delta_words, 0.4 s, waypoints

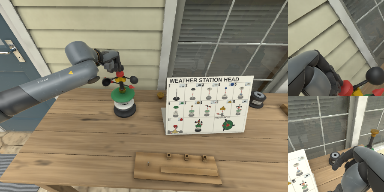R 590 320 318, -47 82 33, 67 9 74, 31, tips 17 14 124, 26 78 125, 6 43 75, -13 40 66. L -124 354 553, 18 94 29, -34 34 -88, 0, tips 24 -43 81, 23 -47 124, 6 -44 75, -13 -40 66. Base. Head 5 44. Camera 1403, 0 69 72, 100 0 0

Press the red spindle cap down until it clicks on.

R right 0t500500500i500500500m500501499r500500499 L left 1 down 5 tipaway 0t500500500i500499500m500500500r500500500 B500500500
